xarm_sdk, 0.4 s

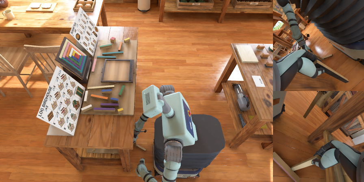R 418 -116 193, 2 -4 -100, 46 89 -3, 6, tips 14 29 104, 18 48 106, 5 49 105. L 343 147 311, 0 0 -100, 1 100 0, 4, tips 13 -31 104, 18 -49 106, 3 -46 105. Base. Camera 372 631 2048, 2 -60 -80, -100 -3 -1
right.set_servo_cartesian([418.1, -115.6, 192.6, -178.4, 2.0, 152.5])
right.set_gripper_position(67)
right.move_thumb(13.7, 29.3, 104.2)
right.move_index(18.0, 48.0, 105.7)
right.move_middle(4.6, 48.5, 104.6)
left.set_servo_cartesian([342.6, 146.9, 311.2, 180.0, 0.0, 179.7])
left.set_gripper_position(39)
left.move_thumb(12.7, -31.1, 103.8)
left.move_index(18.2, -49.3, 105.8)
left.move_middle(3.4, -45.5, 104.6)
base.move(0.0, 0.0, 0.0)

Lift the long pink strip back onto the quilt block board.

right.set_servo_cartesian([406.8, -139.2, 192.4, -178.4, 1.8, 142.6])
right.set_gripper_position(0)
right.move_thumb(19.2, 67.1, 80.3)
right.move_index(15.5, 20.0, 89.6)
right.move_middle(4.3, 36.1, 97.9)
left.set_servo_cartesian([342.6, 147.0, 311.3, 179.9, 0.0, 179.7])
left.set_gripper_position(0)
left.move_thumb(19.8, -55.3, 92.6)
left.move_index(16.3, -21.8, 90.3)
left.move_middle(3.5, -45.6, 104.6)
